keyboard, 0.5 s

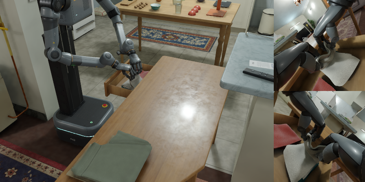R -60 956 1552, 30 95 -5, 95 -30 -9, 2, tips 18 42 122, 25 59 125, 6 62 125, -13 54 121. L -20 954 1616, 16 95 -27, -41 31 86, 4, tips 17 -37 123, 24 -58 124, 6 -58 124, -13 -53 121. Base. Camera 1657, -1 57 82, 100 1 0

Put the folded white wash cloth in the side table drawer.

R> a15 f19 w11 x2 L> a17 f19 w11 x4
